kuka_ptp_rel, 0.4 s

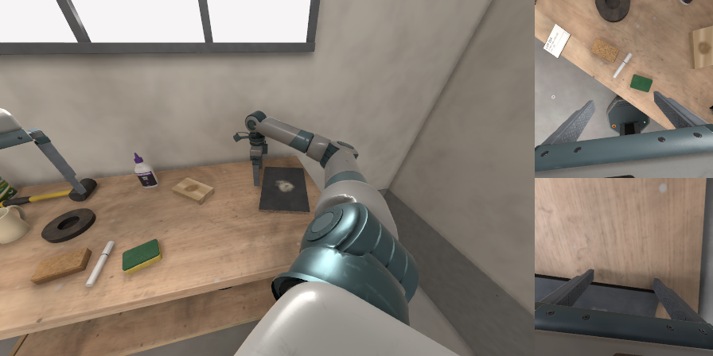R joints 36 73 -24 90 76 -103 -21, 510 -636 29, -1 0 -100, 48 -88 0, 128. L joints 114 9 -91 79 -67 97 -109, 603 -33 290, 0 0 -100, 0 -100 0, 128. Torso joints 685. Camera 102 -76 543, 42 -67 -61, -84 -54 0

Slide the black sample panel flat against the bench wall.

R: PTP_REL {A1 -6.61, A2 5.22, A3 1.97, A4 -0.83, A5 3.79, A6 5.47, A7 2.27}
